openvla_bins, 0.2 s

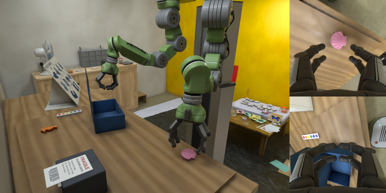R -220 -41 1041, -27 93 23, 91 16 39, 4, tips 18 -10 130, 18 10 131, -18 10 131, -18 -11 131. L 146 165 637, -4 97 23, 88 14 -46, 64, tips 18 40 147, 18 -40 146, -18 -41 147, -18 41 147. Base. Camera 442, -2 -94 -34

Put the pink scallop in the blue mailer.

128 128 128 128 128 128 9 128 128 128 128 128 128 128 128 128 128 128 128 129 145 133 128 128 128 95 128 123 128 128 133 128 128 133 128 128 123 128 128 128 128
